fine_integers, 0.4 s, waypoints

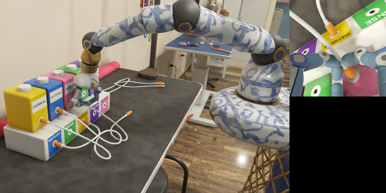R 700 -53 111, 18 -7 -98, 98 9 17, 1, tips 0 -3 131, 11 9 132, -7 3 131. Base. Camera 529 910 582, -6 -91 -40, -100 4 7
70005,-5251,11063,20034,21797,1082,77,0,-302,13110,1100,925,13192,-710,317,13071,0,0,0

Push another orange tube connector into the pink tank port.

70639,-5449,11014,18946,20641,1779,2076,0,1795,11151,-1573,-952,10219,1788,-976,10272,-1,-1,-2
